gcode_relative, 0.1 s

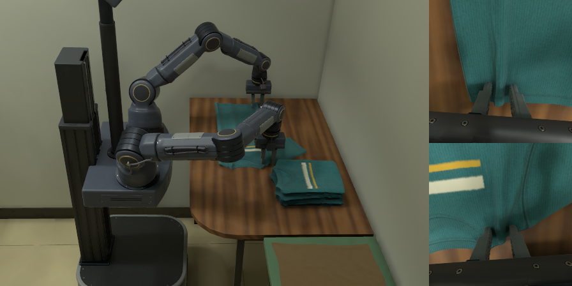R 553 -40 14, 1 0 -100, 100 0 1, 28. L 551 387 14, 1 3 -100, -100 1 -1, 27. Base. Camera 267 -1585 1163, 4 82 -57, 100 -3 3

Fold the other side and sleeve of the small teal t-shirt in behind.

T1 G91 G1 X-0.3 Y-0.4 Z0.0 A0.0 B0.0 C0.0 S23.6
T2 G91 G1 X-0.6 Y-0.3 Z0.4 A0.0 B0.0 C0.0 S23.7
